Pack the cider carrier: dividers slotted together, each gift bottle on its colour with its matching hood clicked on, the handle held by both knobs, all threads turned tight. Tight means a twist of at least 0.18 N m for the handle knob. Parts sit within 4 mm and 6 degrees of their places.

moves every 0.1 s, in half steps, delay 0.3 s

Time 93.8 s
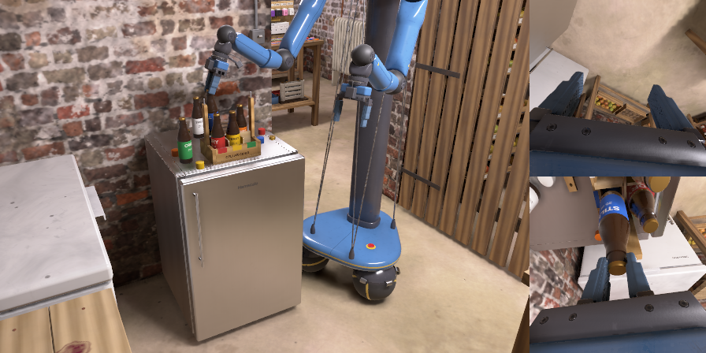C526 R445630701467592480552501415027e521609757 L574639629483596478579500438094e627620697

hold
R503496500
hold
R503500500
R501518502
R501538502
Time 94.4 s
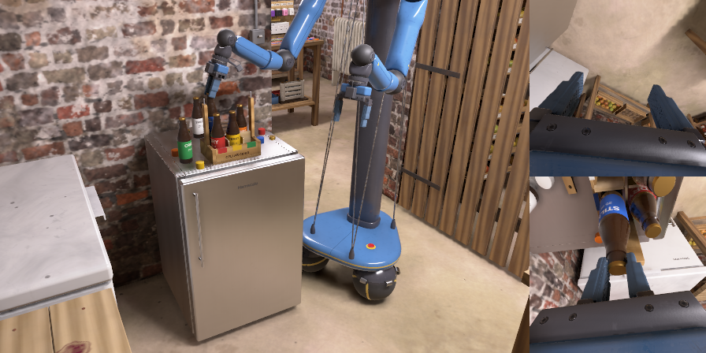C526 R445633701467592480552500415027e522610758 L574638629483596478579500438094e627620697

R503548500
R503548500
R503542500
R504534502
R503520500
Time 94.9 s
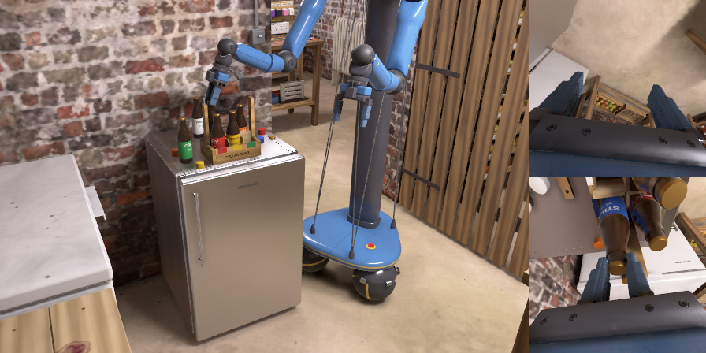C526 R445644701467592480552500415027e525612760 L574638629483596478579500438094e627620697

R503510500
R501502502
R501502502500500500510
hold
hold
